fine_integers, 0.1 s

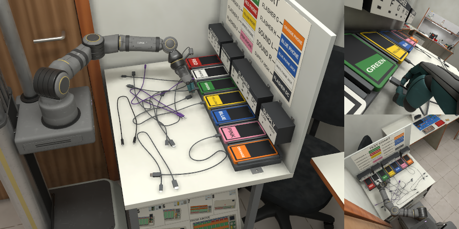R 605 69 823, 30 -5 -95, 2 -100 6, 0, tips 15 32 91, 15 49 92, 6 37 62. Base. Camera 255 -1138 1760, 16 74 -65, 97 -22 -1
60477,6935,82283,30497,509,4710,0,1480,3182,9066,1524,4878,9187,551,3696,6245,0,0,0

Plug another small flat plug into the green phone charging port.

61006,6962,82280,30500,570,4726,0,1466,3173,9005,1541,4727,9111,549,3696,6253,5,-3,0
